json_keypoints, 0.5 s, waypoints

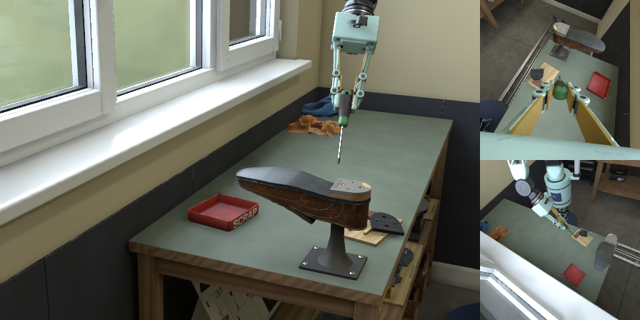R 621 229 1070, 8 57 -82, 100 -3 8, 31. Base. Camera 691 1876 1429, 12 -94 -31, -99 -13 2
{"arm": {"points": [611.5, 160.9, 1168.5, 595.6, 230.2, 1068.5, 646.2, 228.7, 1072.4]}, "base": [0.0, 0.0, 0.000]}

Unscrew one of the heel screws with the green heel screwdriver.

{"arm": {"points": [628.4, 363.0, 1253.1, 620.9, 400.7, 1139.0, 640.8, 404.6, 1140.8]}, "base": [0.0, 0.1, 0.000]}
